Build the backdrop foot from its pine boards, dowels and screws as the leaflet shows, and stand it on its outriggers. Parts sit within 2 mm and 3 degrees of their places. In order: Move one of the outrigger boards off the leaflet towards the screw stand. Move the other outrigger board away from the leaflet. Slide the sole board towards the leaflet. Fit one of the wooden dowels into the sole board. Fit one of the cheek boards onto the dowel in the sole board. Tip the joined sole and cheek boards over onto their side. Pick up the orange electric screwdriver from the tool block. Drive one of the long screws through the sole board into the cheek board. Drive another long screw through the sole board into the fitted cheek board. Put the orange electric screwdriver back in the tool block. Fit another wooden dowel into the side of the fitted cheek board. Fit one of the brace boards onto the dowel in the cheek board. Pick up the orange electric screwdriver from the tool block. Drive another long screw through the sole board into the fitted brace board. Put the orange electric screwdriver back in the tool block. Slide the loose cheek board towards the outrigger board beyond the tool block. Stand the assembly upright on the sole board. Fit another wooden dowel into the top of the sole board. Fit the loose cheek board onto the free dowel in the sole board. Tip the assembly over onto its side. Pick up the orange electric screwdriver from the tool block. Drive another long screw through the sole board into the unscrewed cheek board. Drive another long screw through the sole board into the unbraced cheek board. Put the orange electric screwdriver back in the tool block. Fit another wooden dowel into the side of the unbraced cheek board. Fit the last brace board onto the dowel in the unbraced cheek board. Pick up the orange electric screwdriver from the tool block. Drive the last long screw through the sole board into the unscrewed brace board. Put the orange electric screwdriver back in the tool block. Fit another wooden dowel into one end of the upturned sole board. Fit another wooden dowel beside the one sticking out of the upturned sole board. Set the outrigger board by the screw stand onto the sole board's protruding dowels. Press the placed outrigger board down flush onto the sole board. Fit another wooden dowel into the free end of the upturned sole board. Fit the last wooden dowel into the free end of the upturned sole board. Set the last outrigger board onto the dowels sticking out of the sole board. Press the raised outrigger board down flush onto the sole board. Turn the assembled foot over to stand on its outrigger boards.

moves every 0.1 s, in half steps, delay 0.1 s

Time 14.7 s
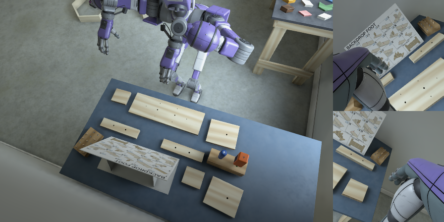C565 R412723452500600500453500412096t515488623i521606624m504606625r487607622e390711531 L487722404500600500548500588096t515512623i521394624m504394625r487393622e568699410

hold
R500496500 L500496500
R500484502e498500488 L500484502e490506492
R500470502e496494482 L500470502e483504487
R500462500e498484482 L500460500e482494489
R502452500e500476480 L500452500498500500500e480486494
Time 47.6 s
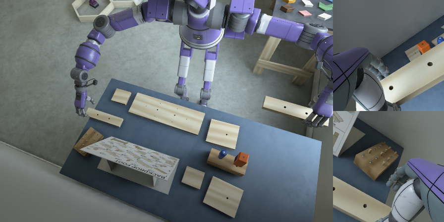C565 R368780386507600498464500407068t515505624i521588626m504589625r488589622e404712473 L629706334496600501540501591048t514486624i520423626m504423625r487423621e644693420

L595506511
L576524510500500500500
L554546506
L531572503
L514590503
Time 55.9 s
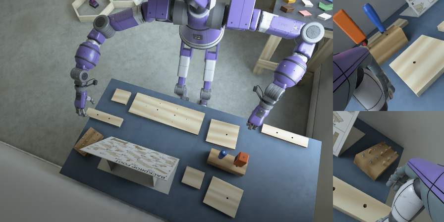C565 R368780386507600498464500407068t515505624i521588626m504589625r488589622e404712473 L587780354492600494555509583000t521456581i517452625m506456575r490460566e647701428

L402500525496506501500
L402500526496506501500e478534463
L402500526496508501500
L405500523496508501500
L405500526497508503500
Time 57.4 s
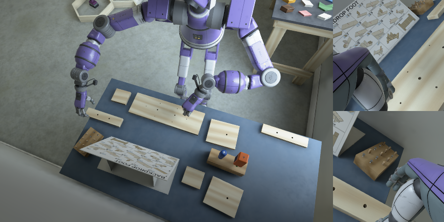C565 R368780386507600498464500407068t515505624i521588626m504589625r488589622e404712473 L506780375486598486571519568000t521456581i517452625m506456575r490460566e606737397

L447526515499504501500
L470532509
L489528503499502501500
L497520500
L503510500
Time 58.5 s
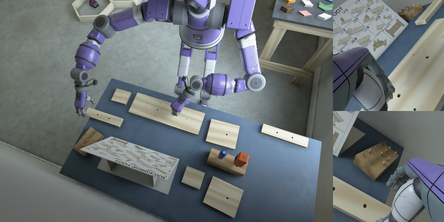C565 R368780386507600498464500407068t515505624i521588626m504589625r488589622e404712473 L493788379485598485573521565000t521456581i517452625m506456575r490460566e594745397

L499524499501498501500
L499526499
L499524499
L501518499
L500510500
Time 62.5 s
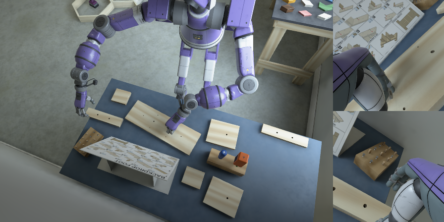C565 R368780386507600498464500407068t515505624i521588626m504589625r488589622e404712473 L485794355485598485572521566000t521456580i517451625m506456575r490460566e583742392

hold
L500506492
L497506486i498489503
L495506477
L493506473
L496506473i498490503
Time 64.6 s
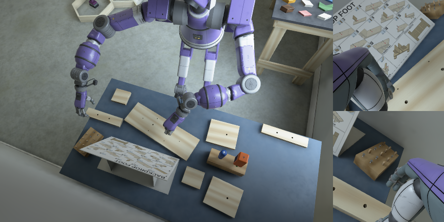C565 R368780386507600498464500407068t515505624i521588626m504589625r488589622e404712473 L483780349485598485572521566000t521456580i517451625m506456575r490460566e582734387

hold
L499504499
L497508500
L497520500
L497530500
L499528499
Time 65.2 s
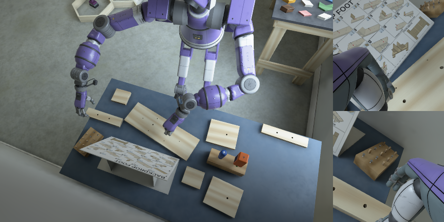C565 R368780386507600498464500407068t515505624i521588626m504589625r488589622e404712473 L482784349485598485572521566000t521456580i517452625m506456575r490460566e581735388

L501520499
hold
hold
L500500500
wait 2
L500506500
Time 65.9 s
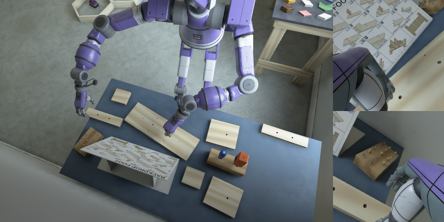C565 R368780386507600498464500407068t515505624i521588626m504589625r488589622e404712473 L482787349485598485572521566000t521456580i517452625m506456575r490460566e581737389

L500514500
L500522500e496504501
L500528500
L500526500
L499522501
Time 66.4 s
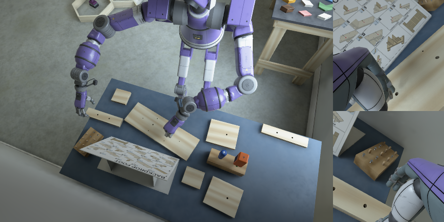C565 R368780386507600498464500407068t515505624i521588626m504589625r488589622e404712473 L483791349485598485572521566000t521456580i517452625m506456575r490460566e580738389

L500516500
L500510500
L496506501i500501500
L494506500i500502500
L500506500i499500500
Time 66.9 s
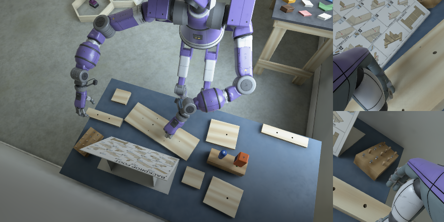C565 R368780386507600498464500407068t515505624i521588626m504589625r488589622e404712473 L482794349485598485572522566000t521456580i517453624m506456575r490460566e579740390

L509506497i500498501
L506506503
L501506507
L504506507
L508506506
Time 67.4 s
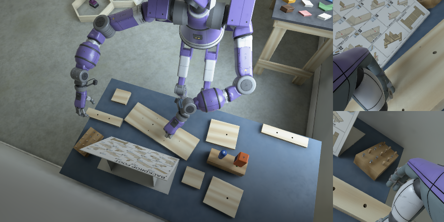C565 R368780386507600498464500407068t515505624i521588626m504589625r488589622e404712473 L482794349485598485572522566000t521456580i517452625m506456575r490460566e580740391

L510506504501500499500i499500500
L510506507
L510506513
L510506516
L508506514i500504499
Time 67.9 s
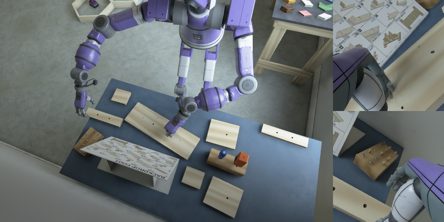C565 R368780386507600498464500407068t515505624i521588626m504589625r488589622e404712473 L484794351485598485572521566000t521456580i517449626m506456575r490460566e582741391

L505508511i501505499
Li501506498
Li501507498
Li501506498
Li501506498
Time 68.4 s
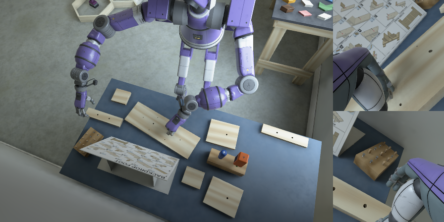C565 R368780386507600498464500407068t515505624i521588626m504589625r488589622e404712473 L485794353484598485572522566000t521456580i517450625m506456575r490460566e583741392

Li501507498
hold
Li501508497
hold
Li501505498
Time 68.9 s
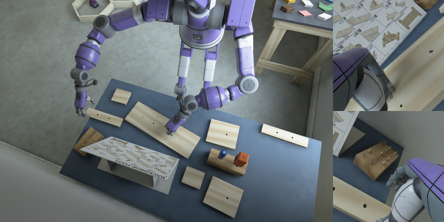C565 R368780386507600498464500407068t515505624i521588626m504589625r488589622e404712473 L485794353484598485572522566000t521456580i517452625m506456575r490460566e583741392

Li501505498
Li501505498
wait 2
L503494503
L503476503
L501452501e509474483
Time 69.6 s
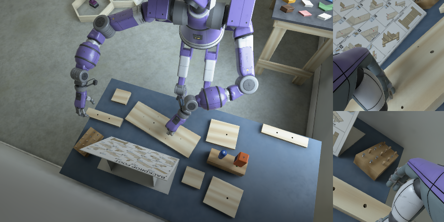C565 R368780386507600498464500407068t515505624i521588626m504589625r488589622e404712473 L485794353485598485572521566000t521456580i518455624m506456575r490460566e583741392

L500436500i499496502e509466480
L500446500i499495502e506474486
L500462500e504482490
L500482500i500498501
hold
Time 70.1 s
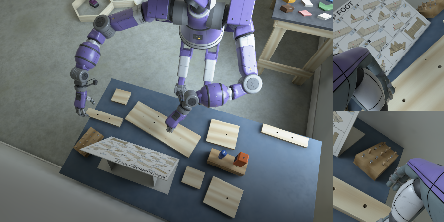C565 R368780386507600498464500407068t515505624i521588626m504589625r488589622e404712473 L485781353485598485572521566000t521456581i517453624m506456575r490460566e585735388

hold
hold
L490502513500502503500
L478502529503504506500
L464504549503504509500
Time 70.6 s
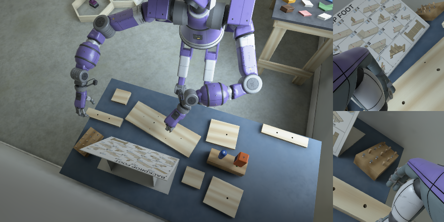C565 R368780386507600498464500407068t515505624i521588626m504589625r488589622e404712473 L483780356483598487573522565000t521456580i518452625m506456575r490460566e584736388

L451508564503506511500
L444510574504508513500
L441508577504508513500e469532519
L441508580504508516500e466532522
L442510578504508516500
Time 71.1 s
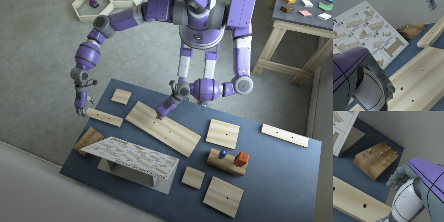C565 R368780386507600498464500407068t515505624i521588626m504589625r488589622e404712473 L467782376470595491574529561000t521456580i518452625m506456575r490460566e576745394

L442510578505508514500
L442508576504508513500
L441508577504508513500
L447510571504508513500e463528533
L461508555503506511500e474518525
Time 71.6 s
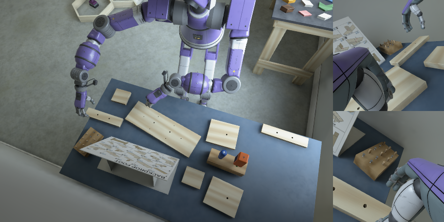C565 R368780386507600498464500407068t515505624i521588626m504589625r488589622e404712473 L453784396459591498574535558000t521456580i518452625m506456575r490460566e567753402

L474504536501504507500
L487500515
hold
L500500500
hold
L500502500
L500506500
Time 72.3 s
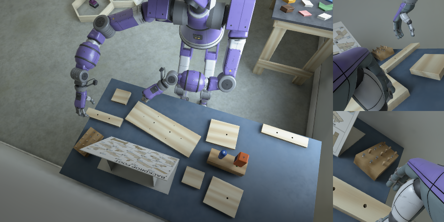C565 R368780386507600498464500407068t515505624i521588626m504589625r488589622e404712473 L448785402455590499574537556000t521456580i518452625m506456575r490460566e562756406

L500512500
L500524500501500501500
L500536500
L500540500
L497540497
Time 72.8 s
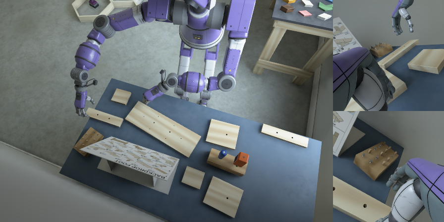C565 R368780386507600498464500407068t515505624i521588626m504589625r488589622e404712473 L448791403455589500574537556000t521456580i518452625m506456575r490460566e563757408

L492530489
L486520480
L478508471
L474502467e471482484
L472500466e469480483
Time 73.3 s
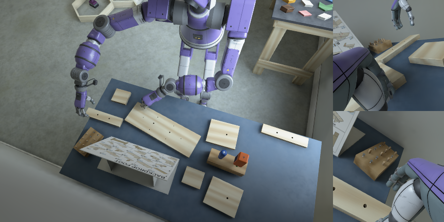C565 R368780386507600498464500407068t515505624i521588626m504589625r488589622e404712473 L443797398455589500574537556000t521456580i518455624m506456575r490460566e560758409

L471500464i499497501
L472498466i499496501
L475498466e469474483
L478498469i499495502e471468478
L479492473e475472483
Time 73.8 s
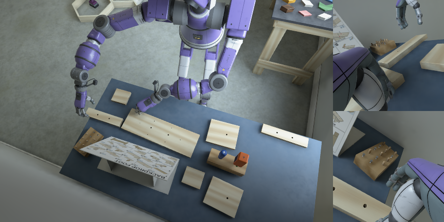C565 R368780386507600498463500407068t515505624i521588626m504589625r488589622e404712473 L435797388455589500574537556000t521456580i517454624m506456575r490460566e549750404

L489478486i499495502
L494462497i499497501
L500450503
L501444504i500502499
L501454501
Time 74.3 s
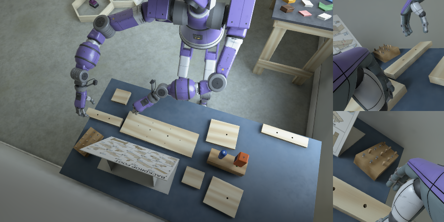C565 R368780386507600498464500407068t515505624i521588626m504589625r488589622e404712473 L434786386455589500574537556000t521456580i517450625m506456575r490460566e549745399

L500470500i500502499
L501488501i500502500
Li500503499
L500500500i500502500
Li500499500
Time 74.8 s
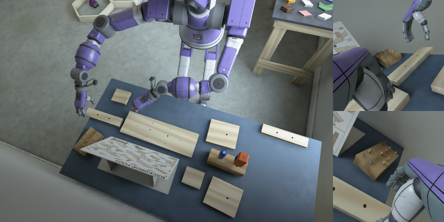C565 R368780386507600498464500407068t515505624i521588626m504589625r488589622e404712473 L434782386455589500574537556000t521456580i517454624m506456575r490460566e549744398

hold
B499497501
B499491504
Li500498501 B499484507
B499478509
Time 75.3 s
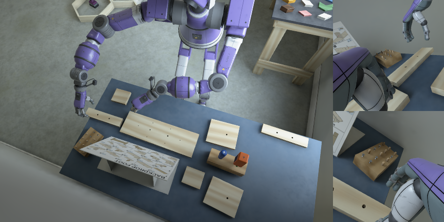C565 R366780385507600498464500407068t515505624i521588626m504589625r488589622e402712473 L433782387455589499573537557000t521456580i518454624m506456575r490460566e548744399

B498474510
B498470512
B498467513
B498466514
B498466515
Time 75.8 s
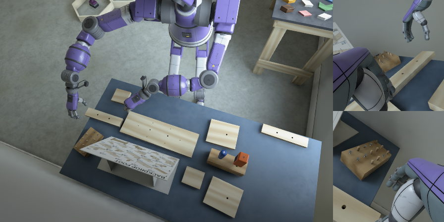C565 R355780383507600498468500405068t515505624i521588626m504589625r488589622e389712472 L422782387455589498571537560000t521456580i518452625m506456575r490460566e538744404

B498468514
B498469512
B499473511
B499477510
B499483507
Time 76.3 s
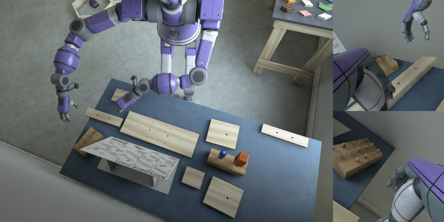C565 R344780379507600498473500404068t515505624i521588626m504589625r488589622e373712470 L410782387455589495568537563000t521456580i518452625m506456575r490460566e525744409

B499489504
B500495502
hold
hold
hold
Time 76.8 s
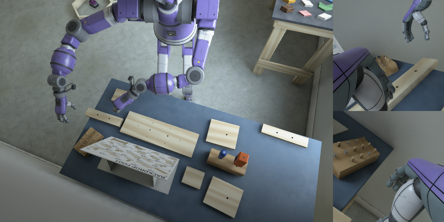C565 R342780378507600499474500403068t515505624i521588626m504589625r488589622e368712469 L407782386455589495567537564000t521456580i518452625m506456575r490460566e521744411

hold
hold
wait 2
Rt500499500i499502500m500497499
Rt500494500i498507500m501480493r500488498
Rt500488500i496513500m501464476r500466485
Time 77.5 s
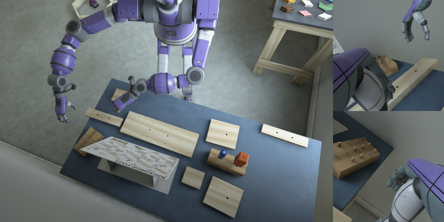C565 R341780378507600499474500403068t515504624i520589626m504586625r488588622e368712469 L407782386455589495567537564000t521456580i518452625m506456575r490460566e521744411

Rt500485499i495514498m502463460r502455461
Ri496509498m502477459r502466451
Rr502486462
hold
Rm500499497r500500494
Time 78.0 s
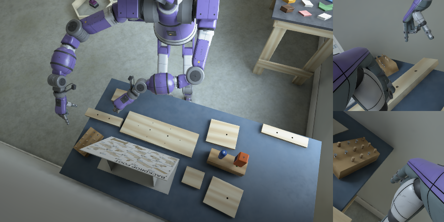C565 R341780378507600499474500403070t515489623i515605624m506544576r490540570e368712469 L407782386455589495567537564000t521456580i518452625m506456575r490460566e521744411

hold
R503500498501502502500t500508501i500496501
R511498489505506506500t500513501i500491501
R523496474507510512500t500515501i500489501
R538492458512518521500t500512500i500487500
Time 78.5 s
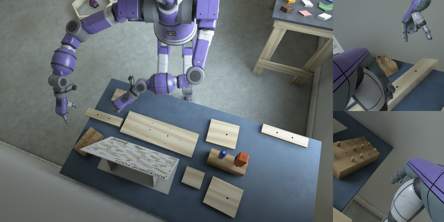C565 R342780377505600500472501404061t515496624i515600625m506544575r490540566e368712469 L407782386455589495567537564000t521456580i518452625m506456575r490460566e521744411

R550488444516526531500t500512500i500487500
R552486437517530535500t500514500i500487500
R556486432518532537500t500513500i500487500
R557486433519532538500t500511500i500488500
R554488436518530537500t500509500i500488500
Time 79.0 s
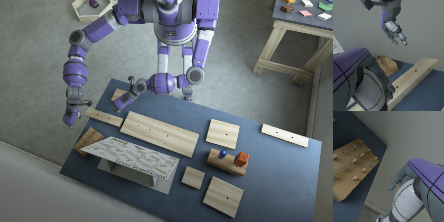C565 R354777363480597516449504414030t515516625i515580625m506544575r490540566e375716450 L407782386455589495567537564000t521456580i518452625m506456575r490460566e521744411

R547500446515524529500t500508500i500488500
R536512462512518521500t500509500i500493500
R518526481507510512500t501503499i501496499m500500499r500501499
R507532492504504505500t501500500i500499500m500500499r500501500
R502530499t500499500m501500500
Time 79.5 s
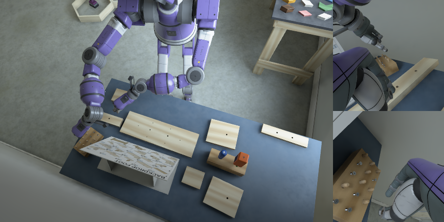C565 R364778351464587533433500426010t515529624i515565625m506543574r490540566e394720427 L408782386455589495567537564000t521456580i518452625m506456575r490460566e521744411

R501520502t500504499i500496499m500500499r500500499
R500508500t500501500i499500500m500500501r500499500
Ri499500500
R500500500t500503499i500497499m500500499r500500499
Rt500499500i500501500m500500499r500501500
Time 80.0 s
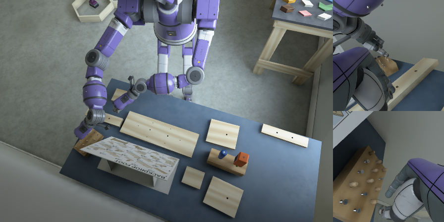C565 R364782351463587534432500426007t515531624i515562624m506543573r490540565e396722426 L407782386455589495567537564000t521456580i518452625m506456575r490460566e521744411

R500502500t500501500i500499500m499500500
R500506500t500504499i500497499m500500499r500500499
R500510500t501509498i502491498m500500497r500500497
R500518500t501510498i502491498
R498522501t499496502i499505502m500500499r501500500
R500524500t499493502i498507502m500500502r500500503
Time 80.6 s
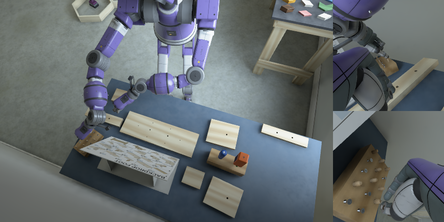C565 R364785351463587534432500426000t516538622i517555623m506543571r490541563e397723426 L407782386455589495567537564000t521456580i518452625m506456575r490460566e521744411

R500522500
R500516500t500498500m500500502
R500508500m500500502
R501506502
hold
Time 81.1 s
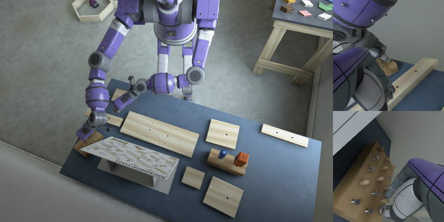C565 R364789351463587533432500426007t515531624i515563625m506543574r490541566e399725425 L408782386455589495567537564000t521456580i518452625m506456575r490460566e521744411

hold
Rt501501500i500499500
Rt501506499i501495499m500500499r500500499
R500502503t501510497i501491497m500500497r500500497
Rt502510497i502490497
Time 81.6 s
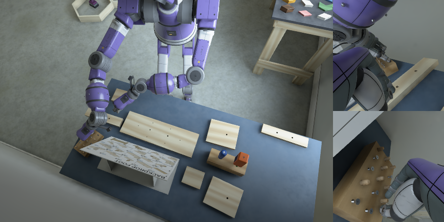C565 R364789351463587534432500426000t515536623i516559624m506543573r490541565e399725425 L407782386455589495567537564000t521456580i518452625m506456575r490460566e521744411

R500500500t501506498m500500497r500500497
Rt500502500i500497500m500500497r500500497
Rt500502500m500500497
Rt500503499i500497499m500500497r500500497
Rt501505499i501495499m500500497
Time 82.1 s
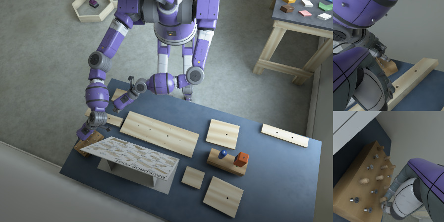C565 R364789351463587534432500426000t515539622i516555624m507543568r490541560e399725425 L407782386455589495567537564000t521456580i518452625m506456575r490460566e521744411

Rm500500497r500501497
hold
Rt500502499i500498499m500500499r500500499
Rt500499500i500500499m500500502r500499502
Rt500498500i500501500m500500502r500499502
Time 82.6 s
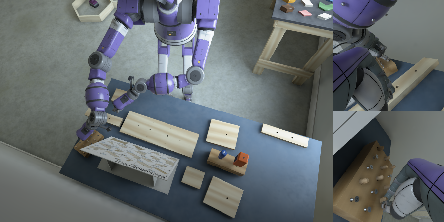C565 R364789351463587534432500426000t515539622i516555624m507544566r490541558e399725425 L407782386455589495567537564000t521456580i518452625m506456575r490460566e521744411

Ri500502500
hold
hold
hold
hold
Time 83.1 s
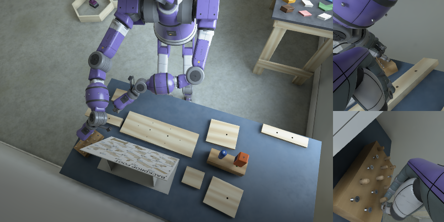C565 R364789351463587534432500426000t515538623i516557624m507544568r490541559e399725425 L407782386455589495567537564000t521456580i518452625m506456575r490460566e521744411

hold
hold
R500494500
R500486500
R498478501t500498500i499501500m500500501r500500501e487484500
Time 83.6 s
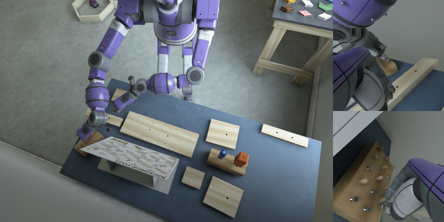C565 R364788351463587534432500426000t515538623i516557624m507544568r490541559e399725425 L407782386455589495567537564000t521456580i518452625m506456575r490460566e521744411

R498474501t500496501i499503501m500500502r500500504
R497476500t500495501i499504501m500501503r500500505
R500484500t500496501i499504501m499501503r500500504
R500490500t500497501m499500502r500500503
Rt500498501i500502501m500500502
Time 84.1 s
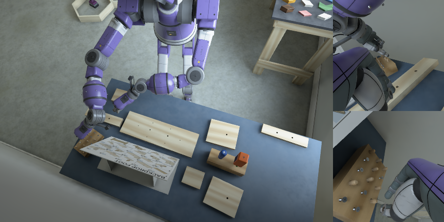C565 R364782351463587534432500426005t515532624i515561625m506544571r490540565e396722426 L407782386455589495567537564000t521456580i518452625m506456575r490460566e521744411

Rm500500502
R500500500m500500502
hold
R502502499m500499501
R502506499
R502514499m500500501
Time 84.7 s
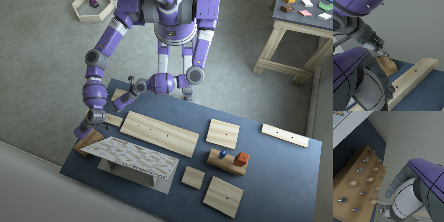C565 R364783351463587534432500426007t515531624i516563626m506543574r490540566e396722426 L407782386455589495567537564000t521456580i518452625m506456575r490460566e521744411

R503520500
R504522499
R503524498
R500520500
R500514500
